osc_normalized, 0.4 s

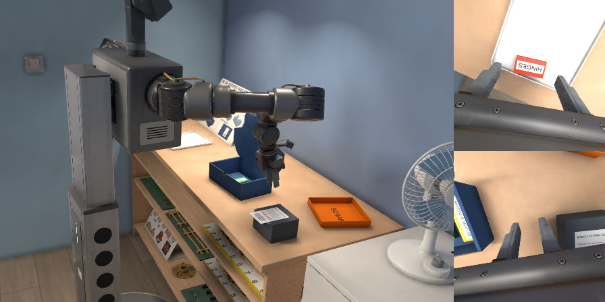R 482 -238 931, 26 0 -97, 1 -100 0, 30. L 449 602 894, 25 5 -97, 19 -98 0, 88. Base. Camera -500 -1391 1629, 52 77 -36, 84 -54 6

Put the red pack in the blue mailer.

[0.000, 0.000, 0.000, 0.000, 0.000, 0.000, 0.45, 0.001, -0.017, -0.140, 0.000, 0.000, 0.000, -0.61, 0.000, 0.000, 0.000]
